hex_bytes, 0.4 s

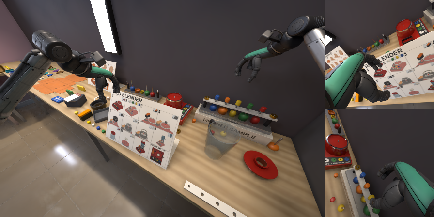R 389 206 501, -1 100 0, -15 -1 99, 59, tips 15 10 124, 24 84 126, 6 84 125, -10 41 66, -21 39 59. L -219 241 392, 0 100 0, -25 1 -97, 64, tips 15 -7 124, 24 -86 125, 6 -86 126, -10 -40 66, -21 -39 60. Base. Head 0 36. Camera 576, 0 63 78, 100 0 0

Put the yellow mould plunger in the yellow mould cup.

8008008008008008006028008008008008008008008008008008008008008008008008008008008008005508008008008008008008008008008008008008008008007366AB804800800
